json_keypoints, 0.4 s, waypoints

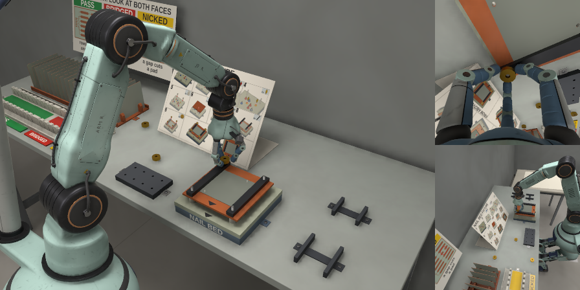R 419 -90 99, 0 0 -100, -56 83 0, 30, tips 0 -23 146, 20 12 146, -20 11 147. Base. Camera -411 -712 853, 65 51 -56, 60 -80 -4
{"arm": {"points": [419.3, -89.9, 219.2, 433.4, -111.2, 99.2, 405.0, -69.5, 99.1], "thumb": [0.0, -23.3, 146.3], "index": [20.2, 11.9, 146.4], "middle": [-20.0, 11.3, 146.9]}, "base": [0.0, 0.0, 0.000]}

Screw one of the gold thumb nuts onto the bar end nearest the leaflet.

{"arm": {"points": [419.4, -89.9, 220.2, 427.0, -103.7, 100.2, 411.5, -77.0, 100.1], "thumb": [0.0, -16.9, 145.4], "index": [15.3, 9.0, 145.2], "middle": [-13.2, 7.7, 144.6]}, "base": [-0.2, 0.5, 0.000]}
